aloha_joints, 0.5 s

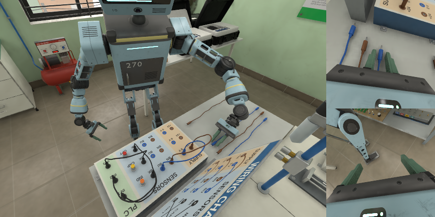R joints -6 31 -12 46 121 -52 34, 74 -374 481, 27 63 -73, 90 -44 -5, 110. L joints 83 48 -83 64 134 -49 97, 603 275 835, 26 -72 -64, -94 -34 0, 26. Torso joints 454. Base. Camera 952 -153 1512, -69 24 -69, 31 95 3
[1.454, 0.836, -1.453, 1.110, 2.341, -0.863, 1.684, 0.24, -0.102, 0.541, -0.204, 0.801, 2.109, -0.916, 0.590, 1.00, 0.454, 0.000, 0.000, 0.000]

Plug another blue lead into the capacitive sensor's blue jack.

[1.464, 0.840, -1.459, 1.120, 2.332, -0.866, 1.703, 0.00, -0.104, 0.542, -0.204, 0.805, 2.109, -0.915, 0.592, 1.00, 0.453, 0.000, 0.000, 0.000]
